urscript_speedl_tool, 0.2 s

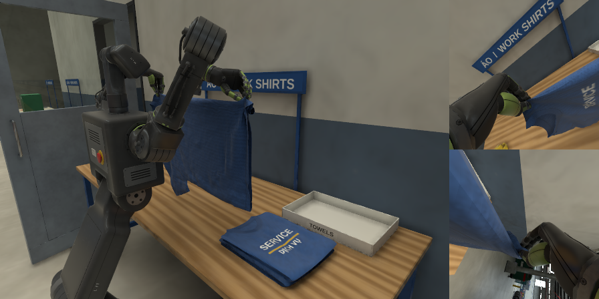R 55 79 897, 39 59 -71, 90 -9 42, 0, tips 13 43 123, 20 58 126, 4 58 126, -13 49 121, -28 52 109. L -317 76 1342, 15 98 11, -75 18 -64, 0, tips 15 -37 126, 21 -51 126, 5 -51 127, -12 -47 122, -28 -49 109. Base. Camera 619, -1 26 96, 100 3 0

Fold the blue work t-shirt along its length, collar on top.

speedl(in_tool([0.000, 0.000, 0.000, 0.00, 0.00, 0.00]), a=5) # right
rq_move(255) # right
set_thumb([0.000, 0.000, 0.000]) # right
set_index([0.000, 0.000, 0.000]) # right
set_middle([0.000, 0.000, 0.000]) # right
set_ring([0.000, 0.000, 0.000]) # right
set_little([0.000, 0.000, 0.000]) # right
speedl(in_tool([0.000, 0.000, 0.000, 0.00, 0.00, 0.00]), a=5) # left
rq_move(254) # left
set_thumb([0.000, 0.000, 0.000]) # left
set_index([0.000, 0.000, 0.000]) # left
set_middle([0.000, 0.000, 0.000]) # left
set_ring([0.000, 0.000, 0.000]) # left
set_little([0.000, 0.000, 0.000]) # left
set_base([-0.001, 0.002, 0.00])
